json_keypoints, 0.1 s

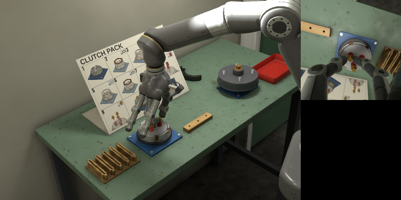R 597 83 99, 1 0 -100, 17 99 0, 15, tips 0 -21 176, 30 125 157, 0 17 177, -30 125 157. Base. Camera 55 1055 897, 42 -72 -55, -88 -46 -7
{"arm": {"points": [596.7, 83.4, 219.4, 594.5, 66.3, 99.4, 600.5, 100.6, 99.4], "thumb": [0.0, -21.5, 175.7], "index": [30.3, 124.6, 157.0], "middle": [0.0, 16.7, 177.4], "ring": [-30.3, 124.5, 157.1]}, "base": [0.0, 0.0, 0.000]}

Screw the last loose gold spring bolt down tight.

{"arm": {"points": [595.9, 83.0, 218.3, 601.8, 64.8, 98.2, 591.4, 101.9, 98.3], "thumb": [0.0, -21.6, 175.8], "index": [30.3, 124.8, 156.7], "middle": [0.0, 20.3, 178.7], "ring": [-30.3, 124.9, 157.3]}, "base": [-0.1, 0.0, 0.000]}
